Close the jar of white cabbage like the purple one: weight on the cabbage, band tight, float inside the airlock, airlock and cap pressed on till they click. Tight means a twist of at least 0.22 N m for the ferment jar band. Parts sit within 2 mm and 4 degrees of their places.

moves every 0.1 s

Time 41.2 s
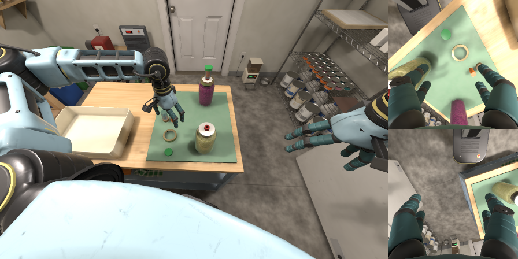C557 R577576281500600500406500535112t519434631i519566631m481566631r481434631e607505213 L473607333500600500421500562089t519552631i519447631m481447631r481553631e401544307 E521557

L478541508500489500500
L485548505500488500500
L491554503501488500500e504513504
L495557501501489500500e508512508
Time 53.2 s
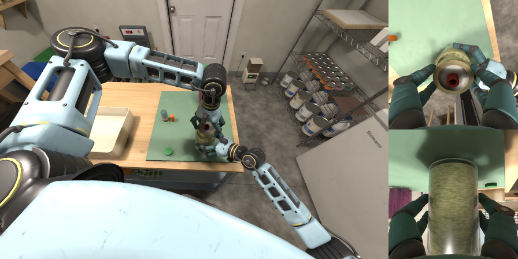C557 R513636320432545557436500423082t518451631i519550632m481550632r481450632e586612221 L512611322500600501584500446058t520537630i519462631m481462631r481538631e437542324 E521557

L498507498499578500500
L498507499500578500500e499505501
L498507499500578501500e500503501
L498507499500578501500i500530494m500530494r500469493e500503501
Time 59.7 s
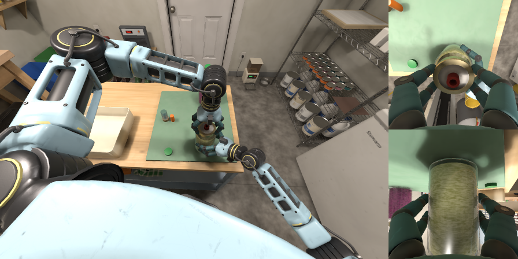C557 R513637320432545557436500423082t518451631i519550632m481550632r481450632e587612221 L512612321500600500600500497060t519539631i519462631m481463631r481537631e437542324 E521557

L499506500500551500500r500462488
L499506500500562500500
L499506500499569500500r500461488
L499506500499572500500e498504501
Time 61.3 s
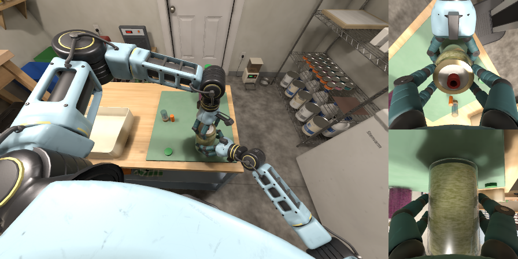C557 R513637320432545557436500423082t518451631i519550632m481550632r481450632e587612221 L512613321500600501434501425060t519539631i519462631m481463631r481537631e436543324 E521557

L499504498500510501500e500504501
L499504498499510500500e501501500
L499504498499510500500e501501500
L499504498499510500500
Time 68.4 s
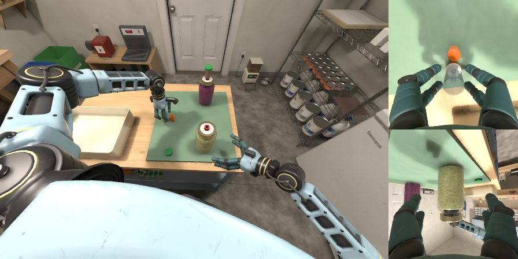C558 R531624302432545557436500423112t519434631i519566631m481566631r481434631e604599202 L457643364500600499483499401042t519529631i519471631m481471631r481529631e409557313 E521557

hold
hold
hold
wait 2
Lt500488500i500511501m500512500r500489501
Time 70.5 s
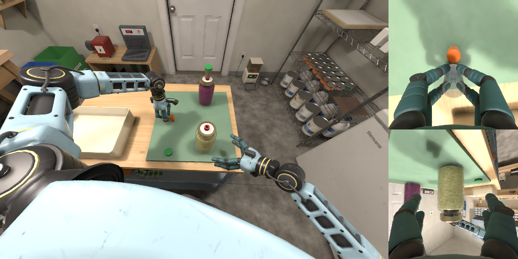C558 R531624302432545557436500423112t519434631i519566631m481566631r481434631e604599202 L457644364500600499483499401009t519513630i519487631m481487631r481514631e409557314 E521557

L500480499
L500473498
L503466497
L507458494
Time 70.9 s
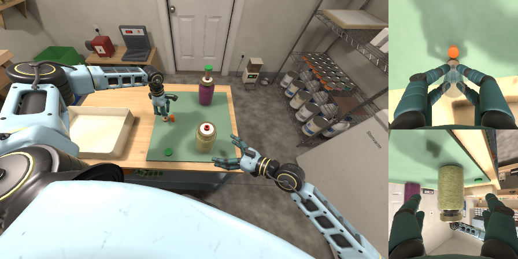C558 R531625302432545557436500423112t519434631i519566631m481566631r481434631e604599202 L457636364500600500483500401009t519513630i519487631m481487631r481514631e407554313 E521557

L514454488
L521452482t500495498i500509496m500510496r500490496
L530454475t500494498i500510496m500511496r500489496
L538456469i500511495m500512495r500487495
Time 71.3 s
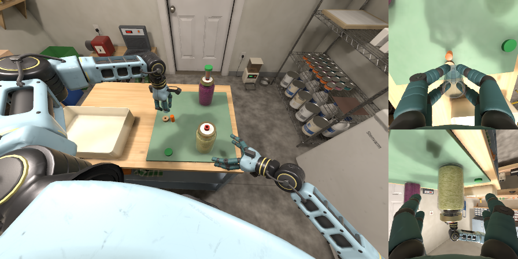C558 R531625302432545557436500423112t519434631i519566631m481566631r481434631e604599202 L463623360500600500483500401009t519513630i519488631m481488631r481514631e406550312 E521557

L544458464
L548459461
L550460459e520483511
L551460457e523482512
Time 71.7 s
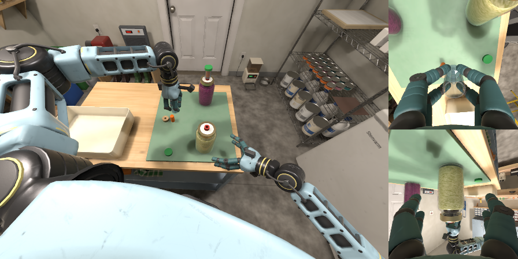C557 R531625302432545557436500423112t519434631i519566631m481566631r481434631e604599203 L479609347500600500483500401008t519512630i519488630m481488631r481514631e409546314 E521557

L551460457e528480513
L552460457499501499500e532479513
L551461457
L551462458
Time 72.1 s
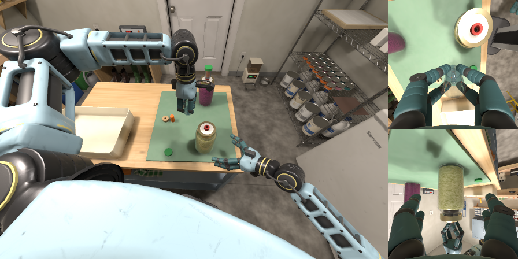C557 R531625302432545557436500423112t519434631i519566631m481566631r481434631e604599203 L493598336500600500483500402008t519512630i519488630m481488631r481514631e418539318 E521557

L547467460
L543476464
L535489470
L527503476
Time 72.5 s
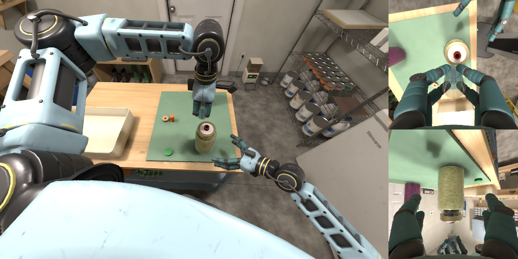C557 R531625302432545557436500423112t519434631i519566631m481566631r481434631e604599203 L506590325500600500482500402008t519512630i519488630m481488631r481514631e430534321 E521557

L518514484t499495498i500508497m500509496r500489496
L511520490t499496499i500506498m500507497r500491497
L505519495
hold
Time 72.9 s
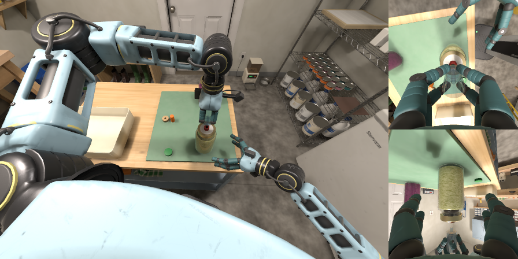C557 R531625302432545557436500423112t519434631i519566631m481566631r481434631e604599203 L512595321500600499482499402009t518513631i519487631m481487631r481514631e435536322 E521557

hold
L499502499
hold
hold
hold
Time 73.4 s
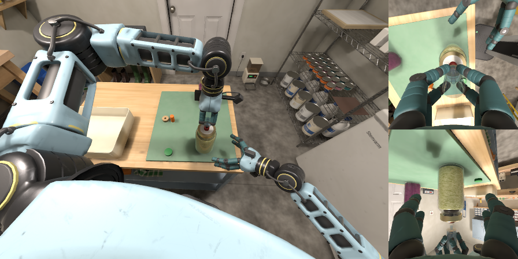C557 R531625302432545557436500423112t519434631i519566631m481566631r481434631e604599203 L512596321501600499482499402009t518513631i519487631m481487631r481514631e435537322 E521557

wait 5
L498501499
L499503499
L499505499
L499507499
L499507499
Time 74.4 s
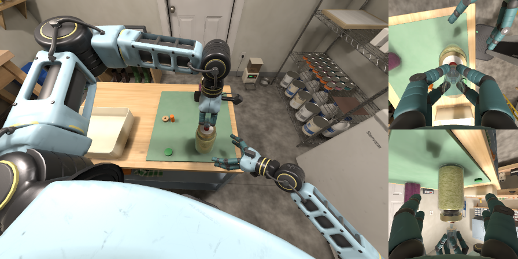C557 R531625302432545557436500423112t519434631i519566631m481566631r481434631e604599203 L512598321501600499482499402009t518513631i519487631m481487631r481514631e435537322 E521557

L499508499501500500500
L499508499
L499508499
L499507499
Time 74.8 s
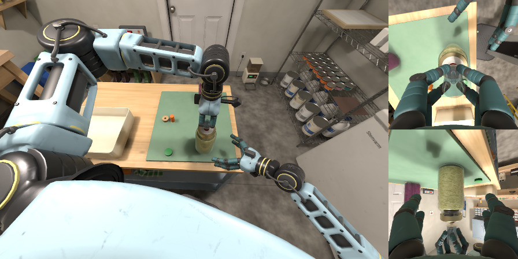C557 R531625302432545557436500423112t519434631i519566631m481566631r481434631e604599203 L511600321500600500482500402009t518513631i519487631m481487631r481514631e435538323 E521557

hold
hold
hold
hold
Lt500494497i500510496m500511496r500488495
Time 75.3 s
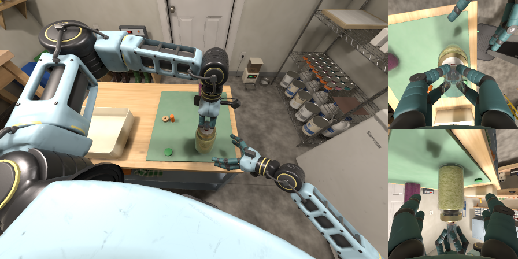C557 R531625302432545557436500423112t519434631i519566631m481566631r481434631e604599203 L511602321501600500482500402009t518513631i519487631m481487631r481514631e435539323 E521557

Lt500488494i500518491m500520491r500480490
L499501499t500483491i500526486m500527485r500473484
L499502499r500473485
L499504499t499485493i500525486
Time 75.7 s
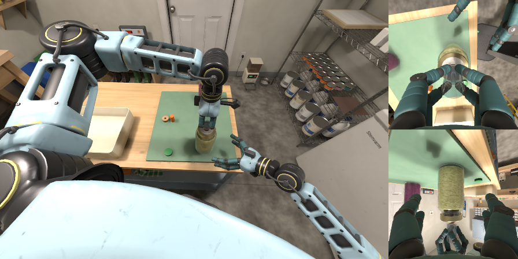C558 R531625302432545557436500423112t519434631i519566631m481566631r481434631e604599202 L511602321501600500482500402005t520510629i519489630m481490630r481511629e435539323 E521557

L499506499e502499500
L499507499
L499508499t499485493i500527485m500526485r500474485
L499511499t499482491i500530482m500529482r500471482
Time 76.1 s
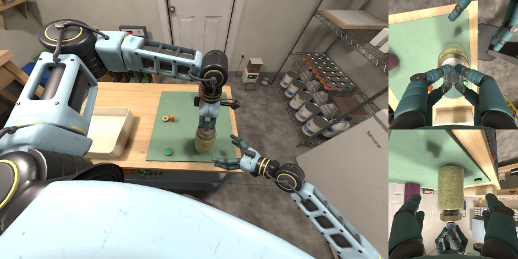C557 R531625302432545557436500423112t519434631i519566631m481566631r481434631e604599203 L512603321501600501482501402004t520510629i519489630m481490630r481510629e435539323 E521557

L499513499t499480489i500533478m500532478r500468479
L499514499t499479488i500534476m500534476r500467477
L499514499m500533477r500468478
L499514499i500533477
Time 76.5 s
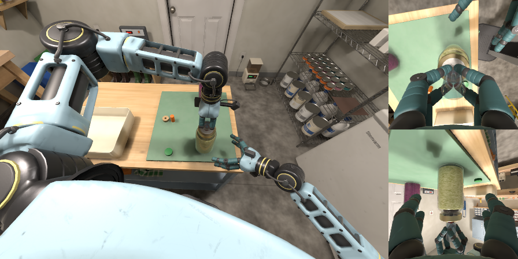C557 R531625302432545557436500423112t519434631i519566631m481566631r481434631e604599203 L512604322501600501482501402002t520508628i519490629m481492629r481509628e436539324 E521557

L499513498
L499510498
L499506498
L499503498
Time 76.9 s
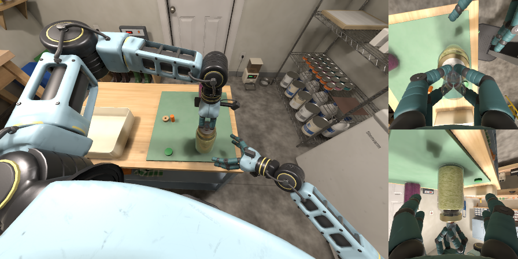C557 R531625302432545557436500423112t519434631i519566631m481566631r481434631e604599203 L512604322501600501482501402001t521508628i519490629m481492628r481509628e435539323 E521557

L499501498
L499500498
hold
hold
hold
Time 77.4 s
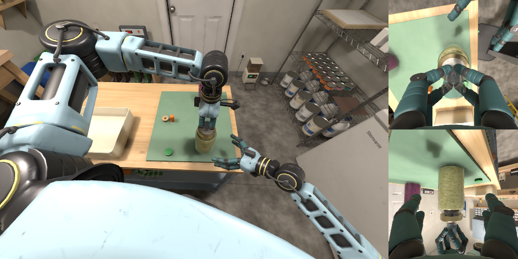C558 R531625302432545557436500423112t519434631i519566631m481566631r481434631e604599202 L511603321501600500482500402002t521508628i519490629m481492628r481509629e435539323 E521557

L499499499
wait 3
L499500498t499488495i500522489m500520489r500479489
Lt500498499i500504498m500504498r500496498
L499501498t500502500i500498500m500498500r500502500
Lt500503500i500497500m500497500r500503500
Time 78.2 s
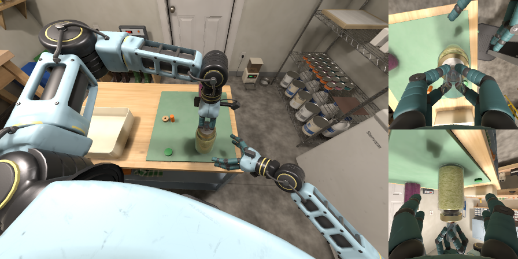C557 R531625302432545557436500423112t519434631i519566631m481566631r481434631e604599202 L511603321501600500482500402007t521510628i519487630m481489629r481512629e435539323 E521557

Lt499508501i500492500m500492500r500508500
Lt499520502i500482500m500480501r500519501
Lt498522502i500479501m500477502r500521501
Lt498512501m500483501r500512501
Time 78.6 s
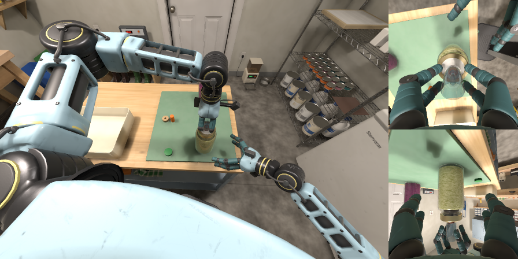C557 R531625302432545557436500423112t519434631i519566631m481566631r481434631e604599203 L511604321501600500482500402043t519530630i519470630m481471630r481529630e435539323 E521557

Lt499502501i500495501m500495501r500504501
Li500501501
Li500503500m500502500
Lm500502500
hold
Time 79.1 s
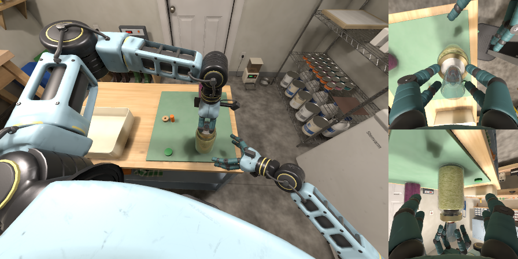C557 R531625302432545557436500423112t519434631i519566631m481566631r481434631e604599203 L511604321501600500482500402044t519530631i519470631m481470631r481530631e435539323 E521557

hold
L499492499
L499482499
L499468499
L499457500
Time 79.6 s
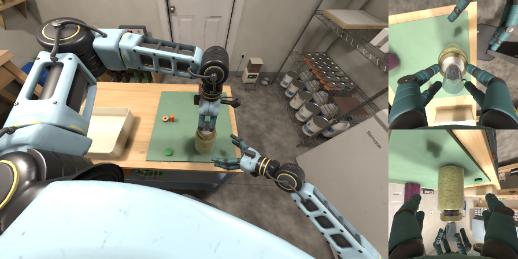C557 R531625302432545557436500423112t519434631i519566631m481566631r481434631e604599202 L511599321501600500482500402043t519530631i519470631m481470631r481530631e435537322 E521557

L498453502
L495456504
L489466509
L484477515
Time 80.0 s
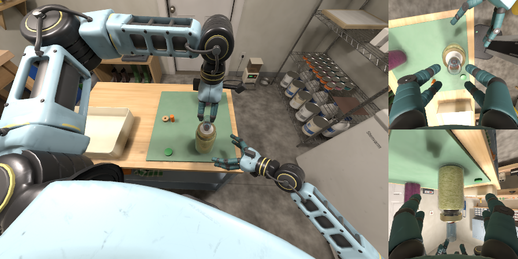C557 R531625302432545557436500423112t519434631i519566631m481566631r481434631e604599203 L510586322501600500482500402043t519530631i519470631m481470631r481530631e433533321 E521557

L477491522
L472503527
L466515533e473510495
L460525539500500501500e471514494
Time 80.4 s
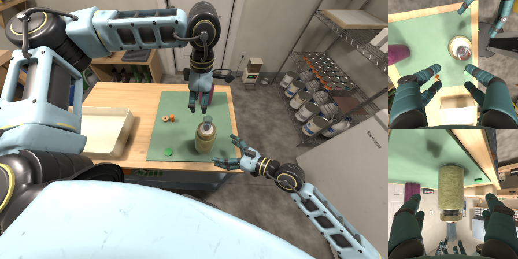C557 R531625302432545557436500423112t519434631i519566631m481566631r481434631e604599203 L503585330501600500482500402043t519530631i519470631m481470631r481530631e426534320 E521557

L457531543e470516493
L455534545
L454535545
L455535544
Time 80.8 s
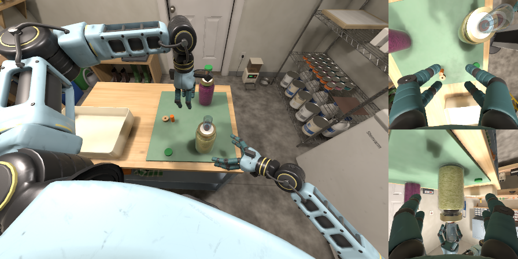C557 R531625302432545557436500423112t519434631i519566631m481566631r481434631e604599202 L490595344500600499482499402043t519530631i519470631m481470631r481530631e417539317 E521557

L459536540
L464536535
L470538529
L475540524
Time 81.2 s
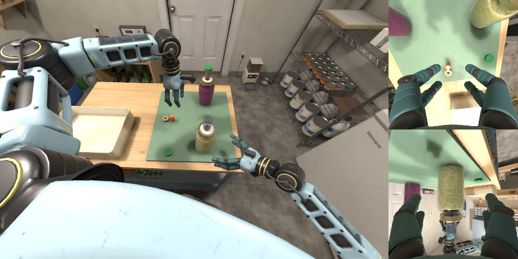C558 R531625302432545557436500423112t519434631i519566631m481566631r481434631e604599202 L478606356500600499482499402043t519529631i519470631m481470631r481530631e413545316 E521557

L481544518
L486548513
L491552507e504515503
L495552503
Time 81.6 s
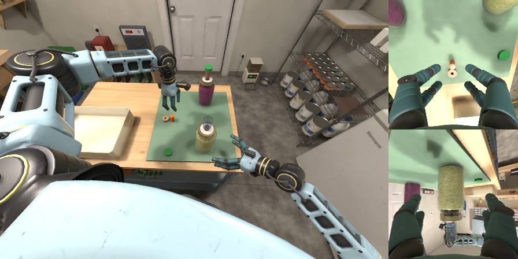C558 R531625302432545557436500423112t519434631i519566631m481566631r481434631e604599202 L473619361500600499482499402043t519529631i519470631m481470631r481530631e413550316 E521557

L498546501
L499537500
L500523499
hold
